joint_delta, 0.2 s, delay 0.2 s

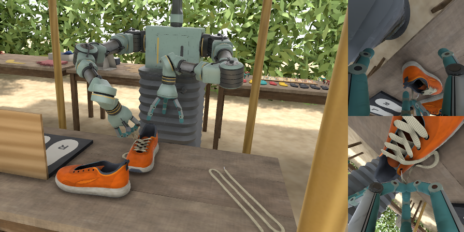R joints 84 17 -109 65 162 -107 154, 456 -80 97, -60 18 -78, 9 -95 -29, 0, tips 0 -7 134, 6 4 135, -6 4 135. L joints 79 18 -93 135 110 -112 51, 306 26 127, 6 -5 -100, 22 97 -4, 142, tips 0 82 146, 71 -41 147, -71 -41 147. Torso joints 391. Base. Camera 1478 313 535, -93 -19 -32, -22 97 5

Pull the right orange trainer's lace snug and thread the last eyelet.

R495496500498494506498500t500506496i492495494m508495494 Lt500500500i501500500m500500500 B500500500
